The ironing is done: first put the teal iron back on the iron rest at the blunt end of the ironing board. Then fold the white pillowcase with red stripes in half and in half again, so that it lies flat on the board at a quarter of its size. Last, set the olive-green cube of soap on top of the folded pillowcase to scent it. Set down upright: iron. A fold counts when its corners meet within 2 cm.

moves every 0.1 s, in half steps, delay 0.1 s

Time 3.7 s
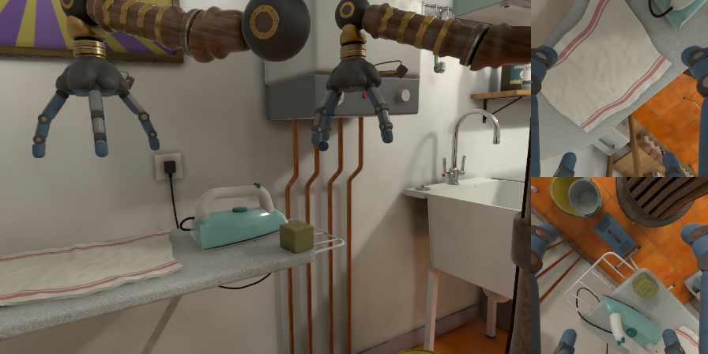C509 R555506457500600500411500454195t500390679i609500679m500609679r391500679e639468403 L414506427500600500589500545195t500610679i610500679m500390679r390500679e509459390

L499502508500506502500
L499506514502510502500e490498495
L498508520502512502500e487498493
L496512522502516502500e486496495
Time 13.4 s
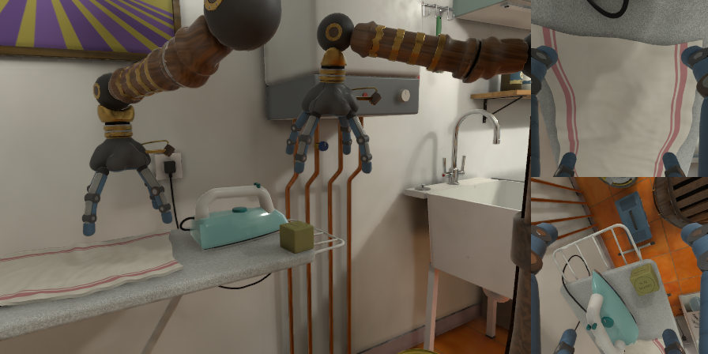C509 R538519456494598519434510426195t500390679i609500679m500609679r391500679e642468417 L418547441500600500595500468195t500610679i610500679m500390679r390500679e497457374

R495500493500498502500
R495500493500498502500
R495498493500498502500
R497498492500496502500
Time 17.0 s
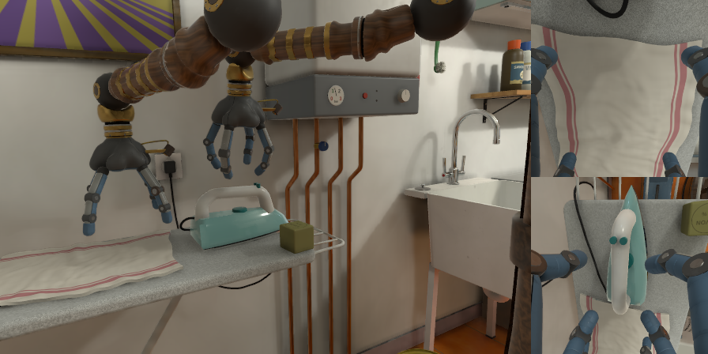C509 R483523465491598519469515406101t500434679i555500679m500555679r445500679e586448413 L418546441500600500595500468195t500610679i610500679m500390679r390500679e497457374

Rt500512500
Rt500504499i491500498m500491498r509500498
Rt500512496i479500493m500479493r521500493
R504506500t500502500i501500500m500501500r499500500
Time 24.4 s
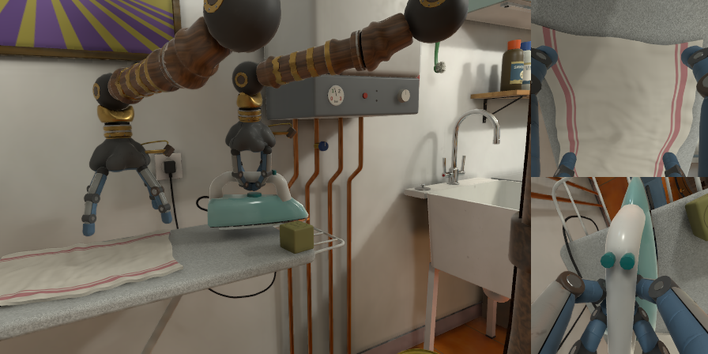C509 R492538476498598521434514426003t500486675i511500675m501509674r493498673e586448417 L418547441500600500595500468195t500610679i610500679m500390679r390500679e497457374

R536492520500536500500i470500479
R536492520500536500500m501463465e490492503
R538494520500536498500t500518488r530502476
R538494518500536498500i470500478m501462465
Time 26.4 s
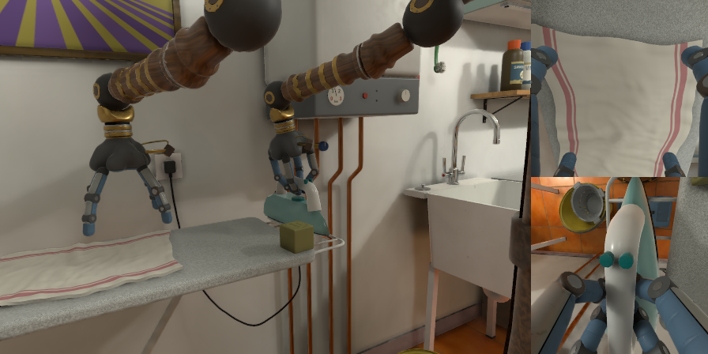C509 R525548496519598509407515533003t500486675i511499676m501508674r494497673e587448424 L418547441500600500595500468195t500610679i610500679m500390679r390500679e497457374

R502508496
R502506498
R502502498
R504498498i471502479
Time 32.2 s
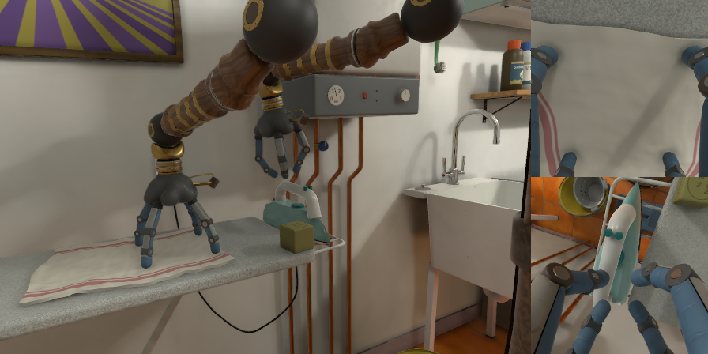C509 R514531492515598510401515503044t500468679i531500679m500532679r469500679e585447420 L444569449500600500595500468195t500610678i609500679m500390679r390500679e510462376

R479494490496468502500t500506498i494500497m500491497r509500497 L553502512t500500501
R477494492496470502500t500501500i499500500m500498500r501500500 L555504512i501501500r502501500
R479496492496470502500t500503498i494500498m500494497r506500497 L555502512
R481496492496468504500t500507497i489500496m500489495r511500495e485488504 L551502511
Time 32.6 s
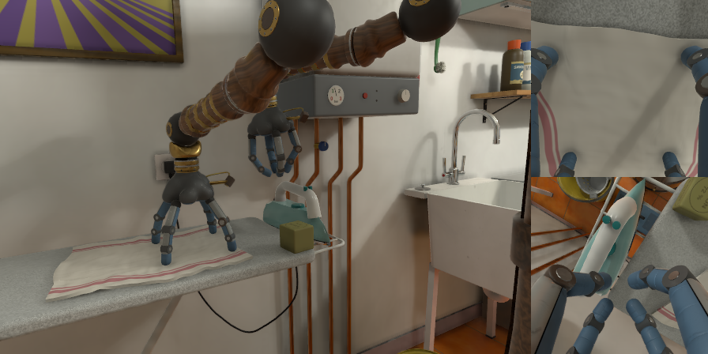C509 R508530490511599510403513479035t500472678i528500678m500527678r474500678e584446421 L454569452500600500595500468195t500609679i610500679m500390679r391500679e515464375

R479498490496468504500t500499501i501500501m500502501r497500501e487488505 L541502510
R479500490496468504500e487490509 L528486505
R481502490496468502500e489492513 L514468499t500498499i498500500m500503500r504500500
R483504490496470502500e489490513 L494456497t500492499i492499500m500507500r508499500
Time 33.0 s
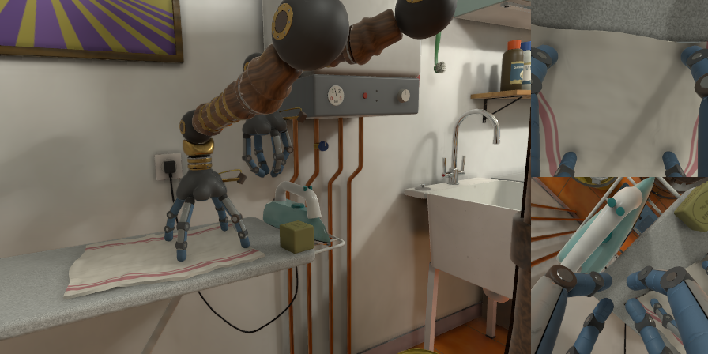C509 R503530488507599509411510455035t500472678i527500678m500527678r473500678e583445422 L461567454500600500595500467195t500610679i610501679m500392679r392501679e520465374

R483506492496470502500 L478454498t500489500i488499500m500511500r512499500
R483508492496468504500 L448462497t500489500i489499500m500511500r512499500
R483510490496468504500 L416470495t500492500i489500500m500510500r511500500
R483514492496468502500 L398474495t500494500i489500500m500510500r511500500
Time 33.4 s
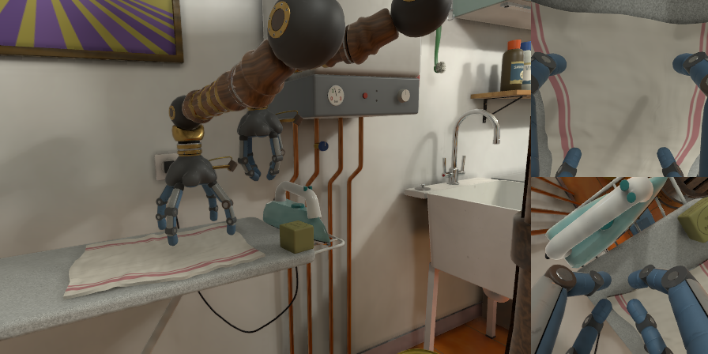C509 R499532486505600507425508435037t500472679i529500679m500528679r472500679e581443424 L452558453500600500595500468173t500597679i597500679m500404680r406500679e518465374

R483514494496468502500 L398476495t500495500i489500500m500510500r512500500
R485514492494470503500 L396474493t500494500i489500500m500510500r511500500
R487514491496470504500 L398472493t500493500i489500500m500510500r512500500
R487514491496468504500 L404472494t500492500i489500500m500510500r512500500e413452527
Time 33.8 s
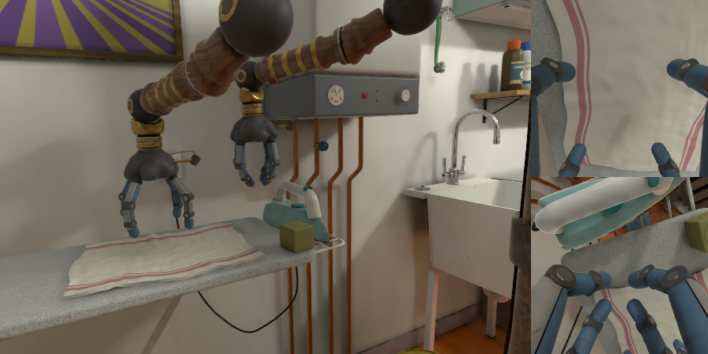C509 R494536485502600504442504418037t500472679i529500679m500528679r472500679e579441427 L428554452500600500595500467153t500589679i583500679m500416679r420500679e502458379

R485514492496468504500 L412476495t500491500i489500500m500510500r512500500e417450527
R487512493496470502500 L430480495t500491500i488500500m500511500r512500500
R489512493496474502500 L454486495t500491500i488500500m500511500r512500500
R494504495498484502500 L478490498t500491500i488500500m500512500r512500500
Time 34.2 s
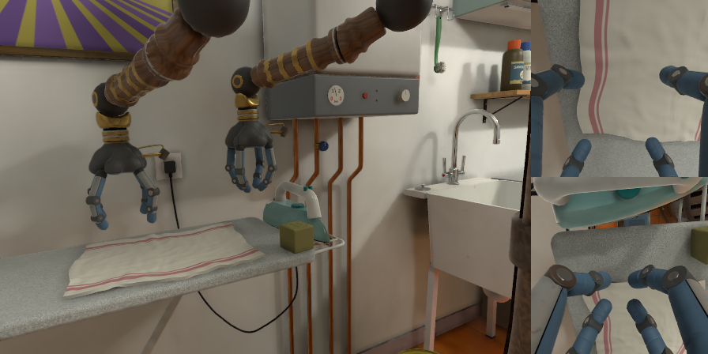C509 R490540483501600501463501407037t500472679i529500679m500528679r472500679e577438431 L410549452501600500595499468130t500578679i570500679m500429679r434500679e486449384

Lt500491500i488500500m500512500r512500500
Lt500489500i488500500m500512500r512500500
Lt500488500i487500500m500513500r512500500
Lt500488500i487500500m500513500r512500500
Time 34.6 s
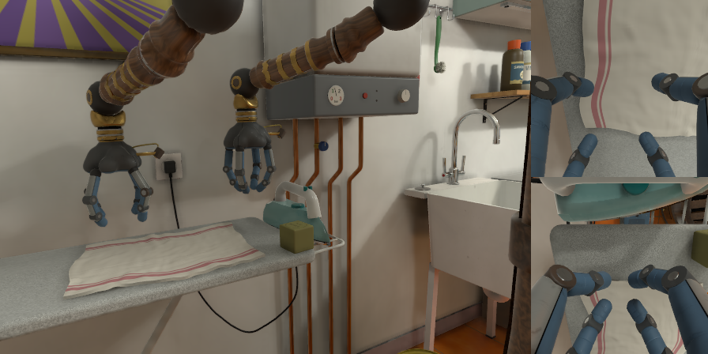C509 R489540483500600500468500405037t500472679i529500679m500528679r472500679e576437432 L408549452500600500595500468103t500565679i555500679m500443680r448500679e484448385

R502498498 Lt500487500i487500500m500514500r513500500
L502500498t500487500i487500500m500514500r513500500
Lt500487499i487500499m500514499r513500499
Lt500487499i487500499m500514499r506500499
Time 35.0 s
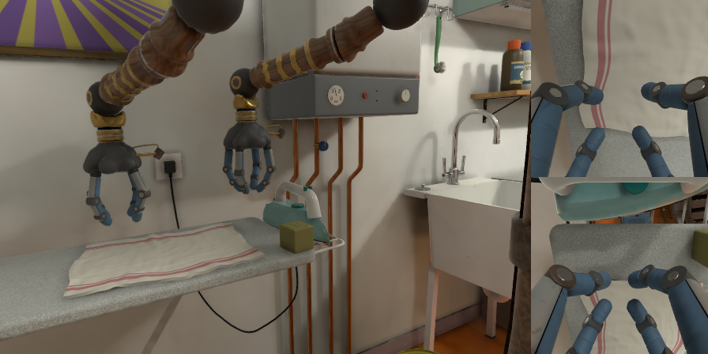C509 R489540483500600500468500405037t500472679i529500679m500528679r472500679e575437433 L408549451500600500595500468070t500549679i540500679m500459680r463500679e484448385

Lt500488500i494500500m500507500r506500500
Lt500489500i495500500m500506500
Lt500492500i499500500m500501499r501500500
Lt500490495i481500492m500519492r517500492
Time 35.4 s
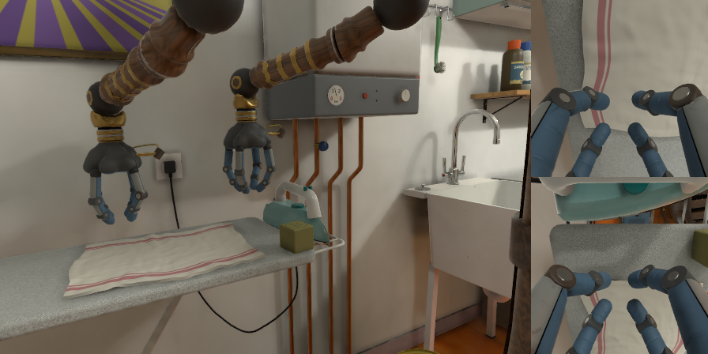C509 R489540483500600500468500405037t500472679i529500679m500528679r472500679e576437432 L408549451500600500595500468045t500534679i530500679m500470679r470500679e484448385

Lt500481490i468500482m500532482r532500482
Lt500500501i501500501m500498501r499500501
Lt500498500i499500500m500501500r501500500
Lt500508506i518499508m500483508r482499508
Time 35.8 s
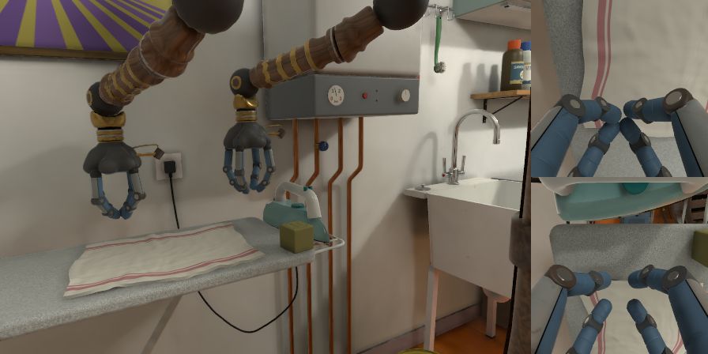C509 R489540483500600500468500405037t500472679i529500679m500528679r472500679e576437433 L408549451500600500595500468020t500524675i515501673m500484673r485501673e484448385

Re492500503 Li511500505r489500505e493502505
Re492508499 Le494510503
Re494512501 Lm500496502e494512503
Re494512503 L502494498e494514503
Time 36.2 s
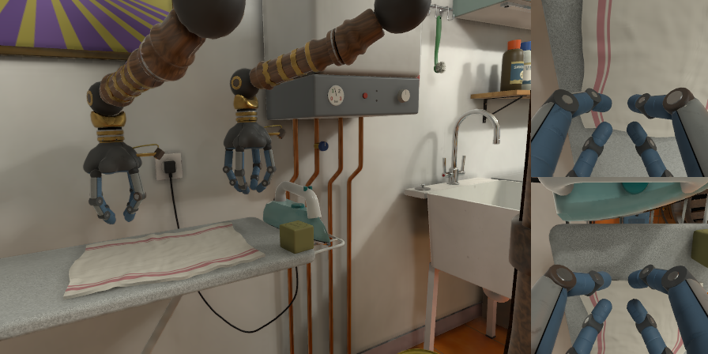C509 R489540483500600500468500405037t500472679i529500679m500528679r472500679e576439431 L408549451500600500595500468037t500528679i528500679m500472678r472500679e484450384

Re494516501 Le494518501
Re494520499 Le494520501
Re494522499 Le494522501
R502496498e494524499 Le494526501
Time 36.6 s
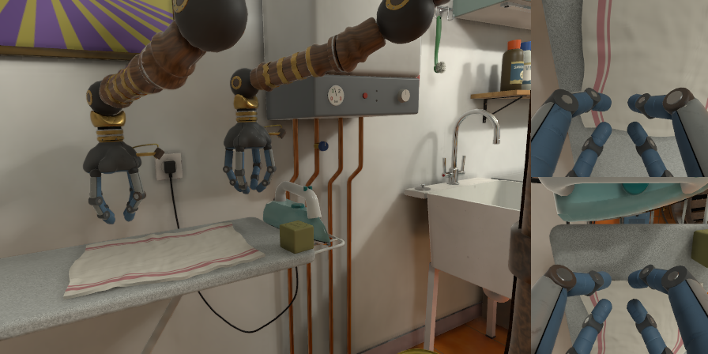C509 R489540483500600500468500405037t500472679i529500679m500528679r472500679e576445429 L408549451500600500595500468038t500529679i528500679m500471679r472500679e485455382

Re494528499 Le494528501
Re494530499 Le494530501
Re494532499 Le492532501
Re492532499 Le492534501
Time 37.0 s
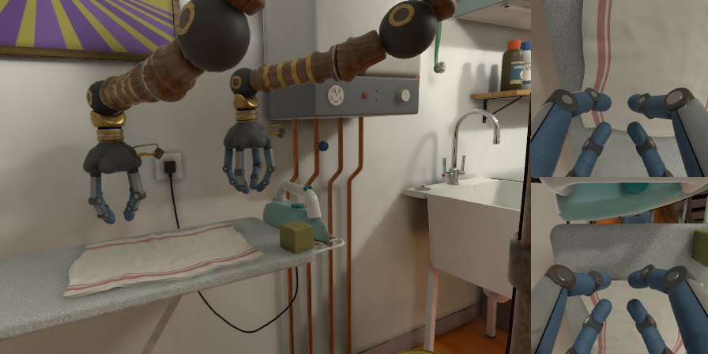C509 R489540483500600500468500405037t500472679i529500679m500528679r472500679e577453427 L408549451500600500595500468038t500529679i528500679m500471679r472500679e485463381

Re492532499 Le492534501
Re492532499 Le492534503
Re492532501 Le490534503
Re490532501 Le490534503
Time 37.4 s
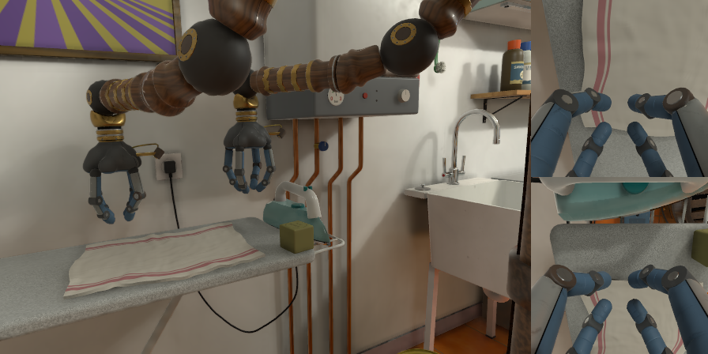C509 R489540483500600500468500405037t500472679i529500679m500528679r472500679e577462426 L408549451500600500595500468038t500529679i528500679m500471679r472500679e485472380

Re490532501 Le490534503
Re490532501 Le489534505
Re488530503 Le487532505
Re488528503 Le487530505
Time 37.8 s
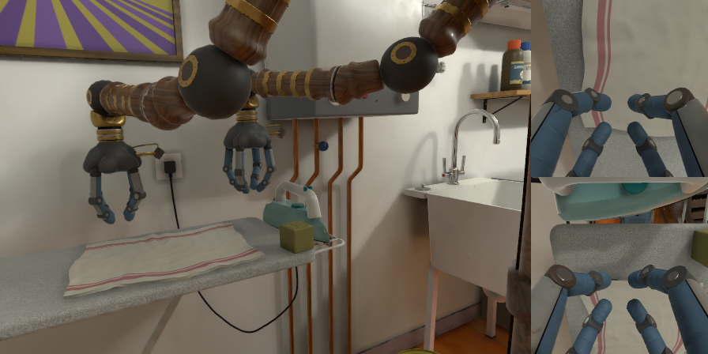C509 R489540483500600500468500405037t500472679i529500679m500528679r472500679e577471424 L408549451500600500595500468038t500529679i528500679m500471679r472500679e485481379

Re488528503 Le487530505
Re488528503 Le485530504
Re488528503 Le485530504
Re486528503 Le485530506
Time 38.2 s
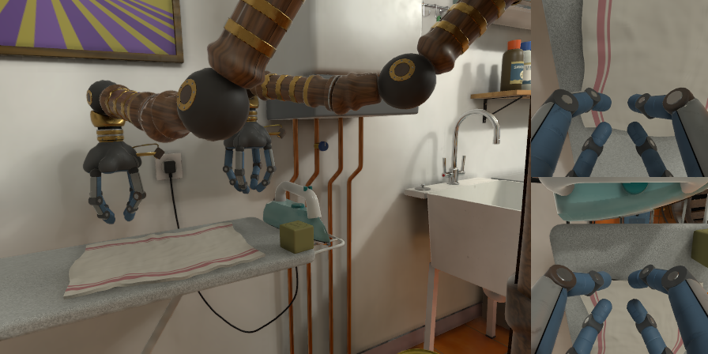C509 R489540483500600500468500405037t500472679i529500679m500528679r472500679e576479424 L408549451500600500595500468038t500529679i528500679m500471679r472500679e484489379

Re486528503 Le485530506
Re485528504 Le485530506
Re485528504 Le485530506
Re485526504 Le485530506
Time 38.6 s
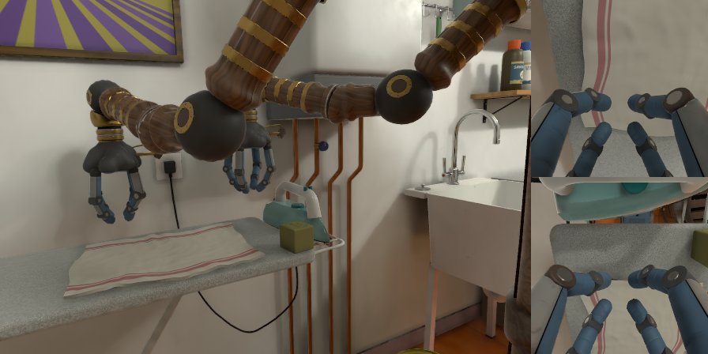C509 R489540483500600500468500405037t500472679i529500679m500528679r472500679e574486423 L408549451500600500595500468038t500529679i528500679m500471679r472500679e482497379

Re485526504 Le485528506
Re485524504 L502498500e483528506
Re485522504 Le485524506
Re487516505 Le487520507
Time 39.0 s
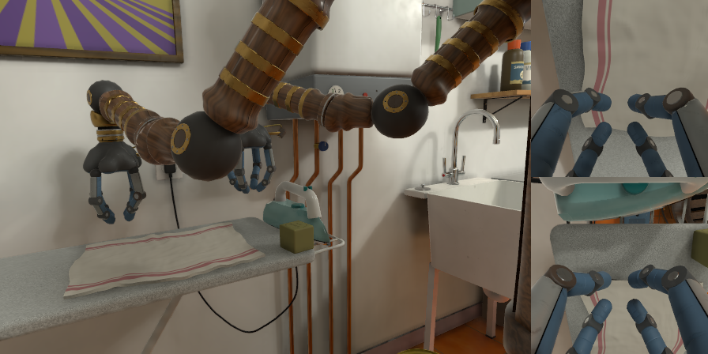C509 R489540483500600500468500405037t500472679i529500679m500528679r472500679e572494423 L408549451500600500595500468038t500529679i528500679m500471679r472500679e480505379

Re489512505 Le487516507
Re489510505 Le489512505
R504500498e491508505 Le489510505
Re491506505 Le491508505
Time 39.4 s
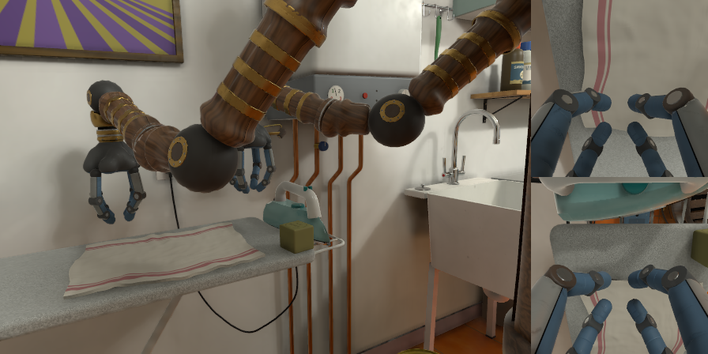C509 R489540483500600500468500405037t500472679i529500679m500528679r472500679e571498423 L408549451500600500595500468038t500529679i528500679m500471679r472500679e478509380

hold
Re491500505 L502500498e494502503
Le494502503
hold
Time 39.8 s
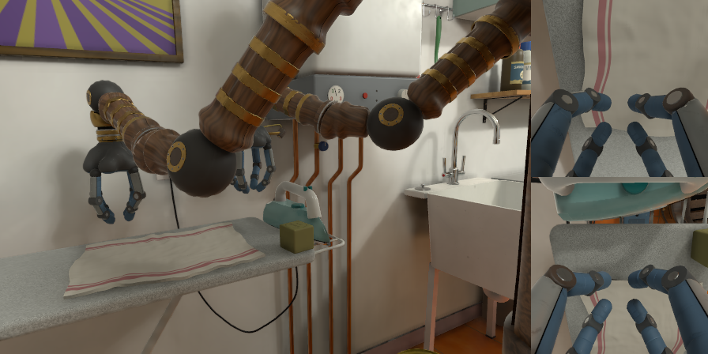C509 R489540483500600500468500405037t500472679i529500679m500528679r472500679e570500423 L408549451500600500595500468038t500529679i528500679m500471679r472500679e478511380

hold
hold
R491510507 L492502503
R476520516500500502500 L477506508
R457534526502500504500 L457512511
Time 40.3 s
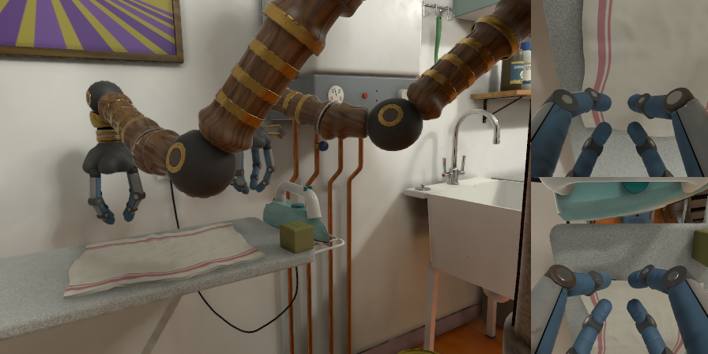C509 R488541483500600500468500405037t500472679i529500679m500528679r472500679e569499424 L407549452500600500595500468038t500529679i528500679m500471679r472500679e477511381

R444542532 L442516516
R438546536502500504500 L438518518
R442542534501500506500 L442516516
R457532526503500506500 L457510511
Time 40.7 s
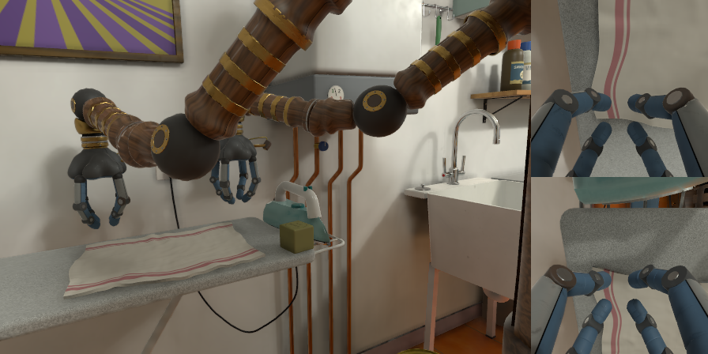C509 R476550490499600500468500405037t500472679i529500679m500528679r471500679e563491432 L395553455501600499595499468038t500529679i528500679m500471679r472500679e470504385

R474518515503500506500 L475502507
R489506505 L490498503
R500500500
hold
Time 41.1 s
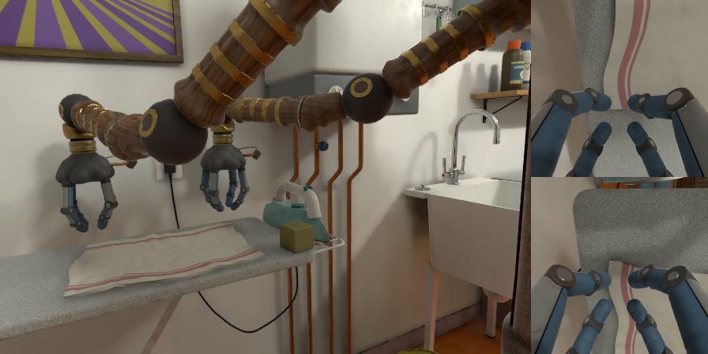C509 R469555494497600501468500405037t500472679i529500679m500528679r471500679e560485437 L388555457501600500595499468038t500529679i528500679m500471679r472500679e466499388

hold
R502512498500506500500 L504512498
R500526496498514498500 L504526498
R498536496498520498500 L504536498
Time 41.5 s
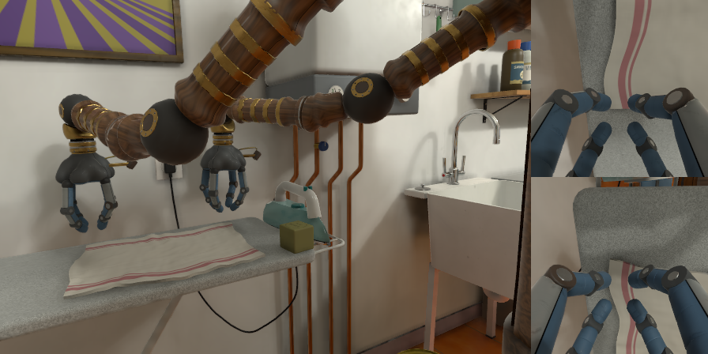C509 R468556494496600502466500406037t500472679i529500679m500528679r471500679e561485438 L388556457500600500595500468038t500529679i528500679m500471679r472500679e466499388

R498538496498520500500 L504538498
R500530496498514500500 L504530498
R502520498500506500500 L504520498
R504514498 L504514498
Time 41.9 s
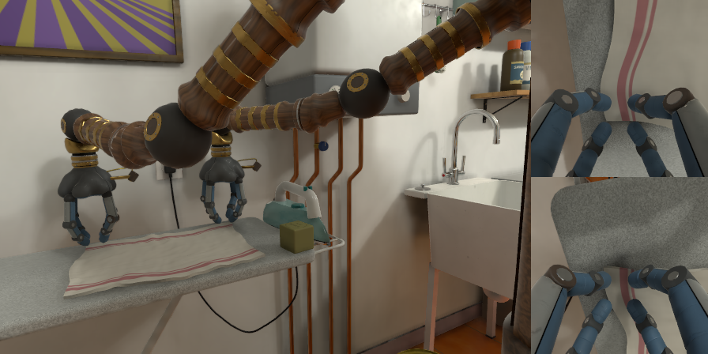C509 R467565494498600500454499411037t500472679i529500679m500528679r471500679e559482441 L388565457500600500595499468038t500529679i528500679m500471679r472500679e467500388

R506514499 L504514498
R504514498 L502514500
R504514498 L502514500
hold
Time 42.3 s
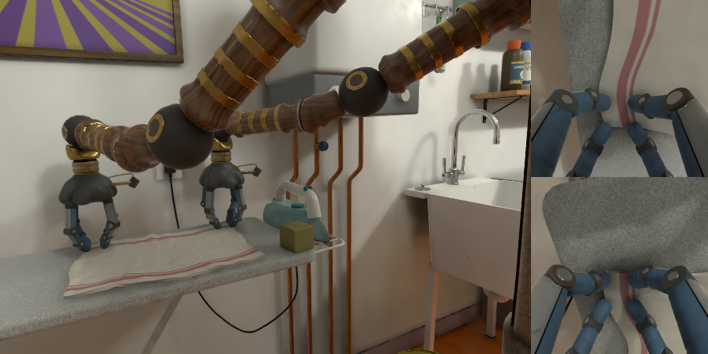C509 R467569494498600501453500411037t500472679i529500679m500528679r472500679e559481443 L388568457500600500595500468038t500529679i528500679m500471679r472501679e468501389

Li501499500r500499500
Rt500504500i496500500m500496500r505500500 Lt500495500i495500500m500505500r505499500
hold
Rt500505500m500495500r505500500 Lt500495500m500505500
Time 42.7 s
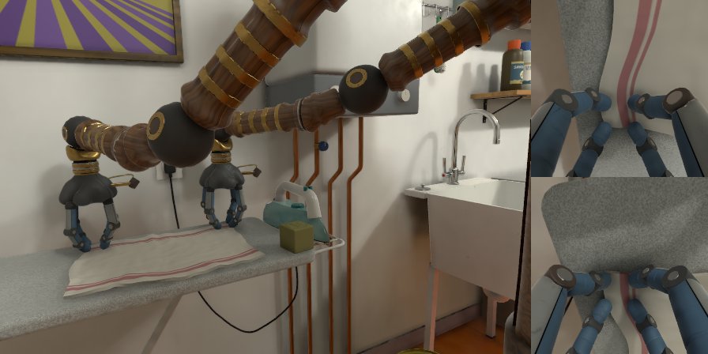C509 R467569494498600501453500412036t500472679i529500678m500528679r472500679e559480443 L388568457500600500595500468036t500528679i528501679m500472679r472501679e468500389

Rt500505500i495500500m500495500r505500500 L504508498t500495500i494499500m500506500r506500500
Rt500505500m500495500r505500500 Lt500494500i494499500m500506500r506500500
R506508499t500505500i495500500m500499500r506500500 L502508498t500499499i494500499m500506499r506500499
Rt500505500i495500500r506500500 Li493500499m500506499r507500499
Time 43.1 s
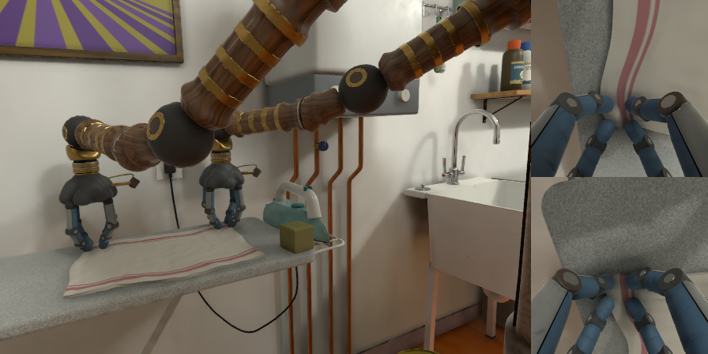C509 R467568494498600501453499412027t500478679i525500679m501525680r478500679e559480443 L388568457500600500595500468025t500523680i523500680m500479679r477500680e468500389

Rt500505500i495500500r506500499 Li499500499m500506500r507500499
Rt500505500i495500500r507500499
Rt500506499i499500499r507500499 Lm500505500r500500499
Rt500506499 Lm500506499
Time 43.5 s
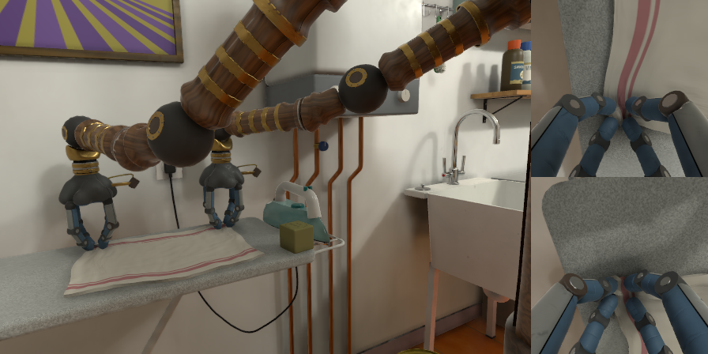C509 R467568494498600500453499412022t500484679i521500680m501526680r484500679e559480444 L388568457500600500595500468020t500524679i521501679m500484679r482500679e468500389

Rt500506499r506499499 Lm500506499
Rt500506500m499499499r502499499 Li499499500m500502499r501499500
Rt500507496i491499496m499488495r511499494 Lt500488494i484499491m500517489r517499491
Rt500518488i474499486m499471485r528498482 Lt500477487i469499480m500531476r531499479
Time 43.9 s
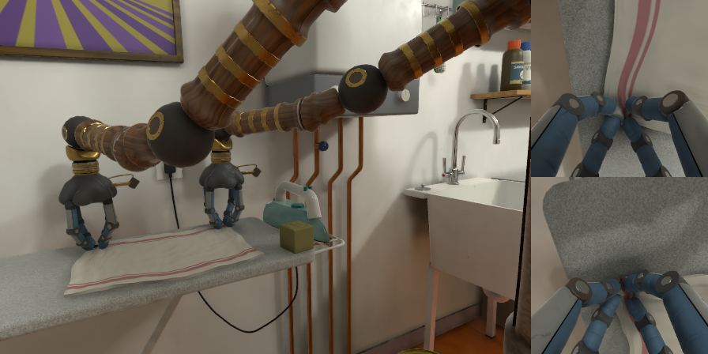C509 R467568494498600501453500412019t500488680i521501679m501526680r486502680e559480444 L388568457500600500595500468017t500524679i521501679m500488679r482501678e468500389

Rt500528479i462499473m500460473r541498468 Lt500472481i462499470m500539466r539499469
Rt500528479i462499471m500466474r543497465 Lt500480486i464498472m499537468r537498471
Rm498471477 Lt500483488m499536469r536497472
Rm496479483r539496467 Lt500484489
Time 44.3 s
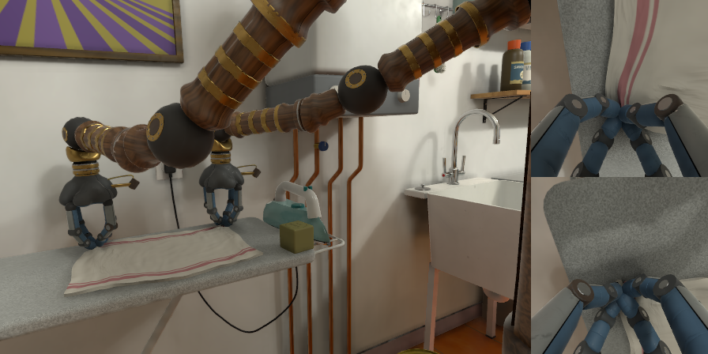C509 R467569495498600501453500412000t500493677i515503676m504505669r492504677e559480443 L388569457500600500595500468000t500512672i516503676m501493676r487503675e468501389

Lm499535470
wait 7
Rm497480484
hold
hold
R503492486 L511490495
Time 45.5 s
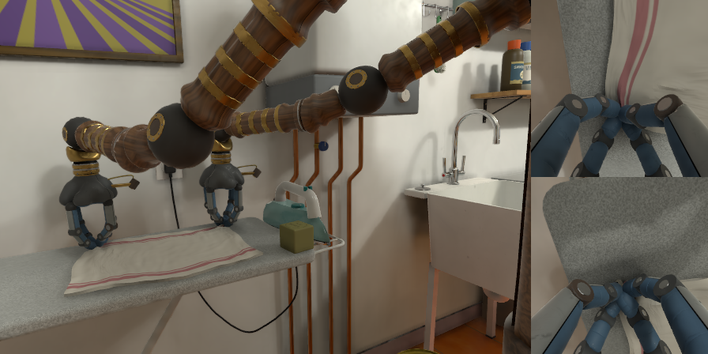C509 R467569494498600501453500412000t500493677i516503676m504504669r491504678e559480443 L388569457500600500595500468000t500512672i516503676m501493676r487503675e468501389

R500480480 L517476492
R498472478 L519470490r535496473
R498468482 L517470492i467495474
R501480488 L511480495e490492499
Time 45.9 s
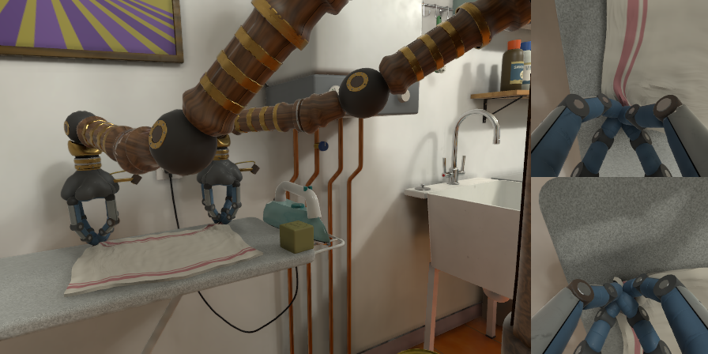C509 R466565491498600501453500411000t500493677i516504677m503504669r491504678e559482440 L391565456500600500595500468000t500510672i514505675m501493676r488504675e470503387

hold
hold
hold
L504496500
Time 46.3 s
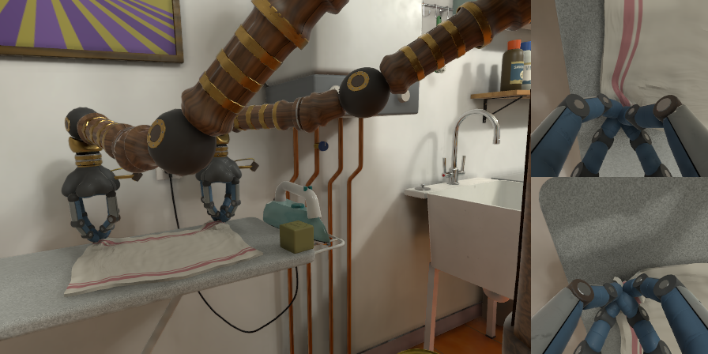C509 R466564490498600501453500412000t500493677i516504677m503504669r491504678e559482439 L391563456500600500595500468000t500509671i513505675m501493676r488503675e469503386

hold
R506496497
R508496497
R506498497
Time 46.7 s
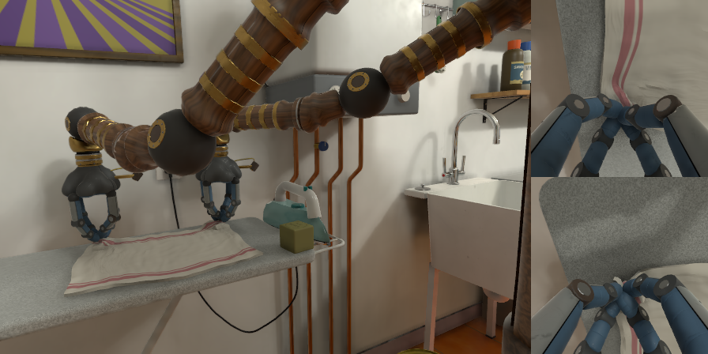C509 R466563490498600501453500411000t500493677i516504677m503504669r491504678e559482439 L391563456500600500595500468000t500509671i513505675m501493676r488503675e469503386

hold
hold
hold
R510488485506500503500e503516472 L508488485506500503500
R513480469511500507500e516544441 L511480469514500505500
